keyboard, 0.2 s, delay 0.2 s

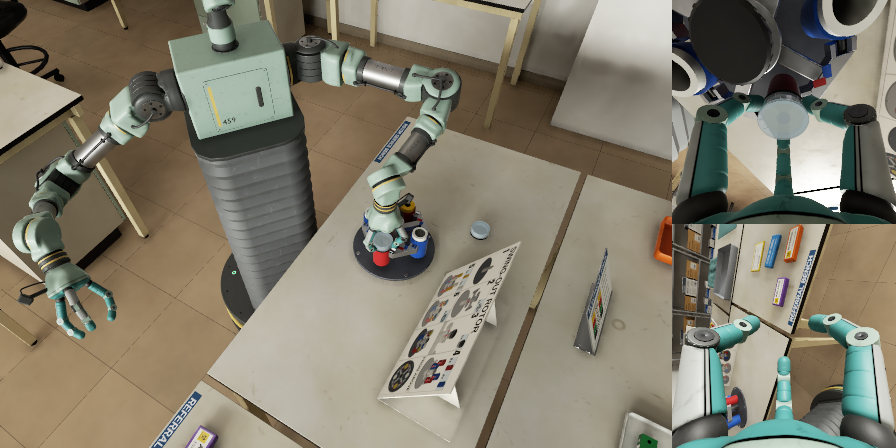R -591 928 481, 50 57 -65, -35 82 46, 63, tips 0 -39 147, 35 20 147, -35 20 147. L 86 1041 778, 0 100 0, 93 0 -37, 48, tips 0 31 145, 28 -16 145, -28 -17 146. Base. Camera 1159, -3 78 63, 100 4 0

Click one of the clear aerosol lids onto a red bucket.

L> f1 x15
